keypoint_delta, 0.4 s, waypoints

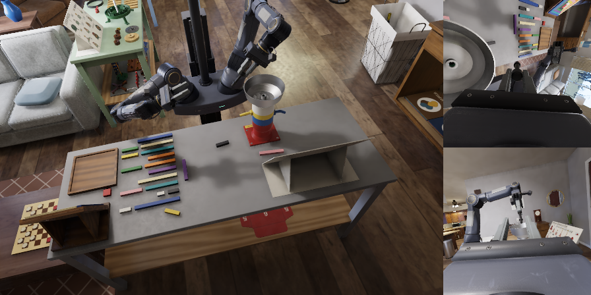R -217 750 929, 91 -38 15, 20 9 -98, 36. L 33 722 970, -65 75 -14, -75 -66 -6, 23. Base. Camera 1151, -6 78 62, 100 8 0

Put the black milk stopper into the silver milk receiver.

R500500500 L512474498607574521582528520 B500500500
